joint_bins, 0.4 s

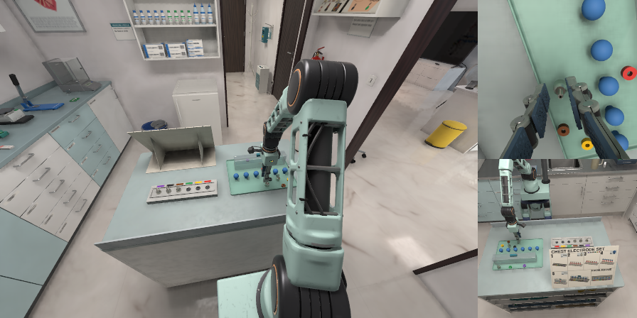R joints 16 38 6 102 -6 41 -96, 520 -97 946, 0 0 -100, 100 -2 0, 26. Torso joints 431. Base. Camera 2 122 1573, 72 -11 -68, -16 -99 0

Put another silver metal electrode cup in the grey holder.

131 131 123 126 133 127 117 48 128 128 128 128
